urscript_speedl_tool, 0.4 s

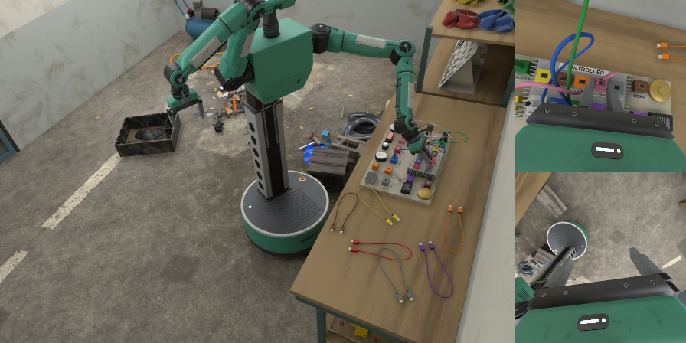R -391 962 1353, 0 100 0, -85 0 -52, 110. L 635 1384 1459, 55 78 -30, -48 0 -88, 24. Base. Camera 1471, -8 68 73, 99 12 0

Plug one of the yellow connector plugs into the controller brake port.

speedl(in_tool([0.000, 0.000, 0.000, 0.00, 0.00, 0.00]), a=5) # right
rq_move(0) # right
speedl(in_tool([0.063, -0.001, -0.156, -0.05, -0.13, 0.07]), a=5) # left
rq_move(201) # left
set_base([0.000, 0.000, 0.000])
